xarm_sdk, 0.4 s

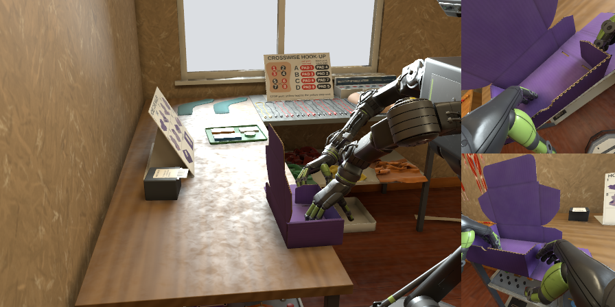R 409 -137 799, 11 69 -71, 99 1 17, 62, tips 15 8 124, 21 84 126, 4 86 125, -13 86 122, -28 88 109. L 417 49 789, -20 2 -98, -98 4 20, 96, tips 15 13 123, 21 -105 124, 4 -109 124, -13 -107 121, -28 -104 102. Base. Camera 802 1171 1447, -8 -93 -36, -100 9 -2
right.set_servo_cartesian([409.1, -136.8, 799.5, 166.8, -43.1, 99.7])
right.set_gripper_position(546)
right.move_thumb(15.1, 8.1, 124.2)
right.move_index(20.6, 83.7, 125.6)
right.move_middle(3.8, 85.8, 125.2)
right.move_ring(-12.6, 86.1, 121.6)
right.move_little(-27.6, 88.1, 109.1)
left.set_servo_cartesian([417.4, 49.1, 788.7, 168.4, 0.5, -92.5])
left.set_gripper_position(850)
left.move_thumb(15.2, 12.6, 122.8)
left.move_index(21.2, -105.4, 124.3)
left.move_middle(4.2, -109.4, 124.5)
left.move_ring(-12.8, -106.6, 121.3)
left.move_little(-28.2, -104.2, 102.3)
base.move(0.0, 0.0, 0.0)

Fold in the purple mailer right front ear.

right.set_servo_cartesian([416.3, -102.4, 799.5, 165.0, -42.5, 107.8])
right.set_gripper_position(563)
right.move_thumb(15.2, 7.8, 124.2)
right.move_index(20.7, 86.8, 124.6)
right.move_middle(3.8, 86.5, 125.5)
right.move_ring(-12.6, 85.7, 121.6)
left.set_servo_cartesian([415.2, 50.8, 780.7, 166.1, 0.4, -92.7])
left.move_thumb(14.4, 12.8, 123.2)
left.move_index(21.1, -104.7, 124.9)
left.move_middle(5.2, -114.1, 124.7)
left.move_ring(-13.5, -106.5, 121.3)
left.move_little(-27.6, -103.6, 102.7)
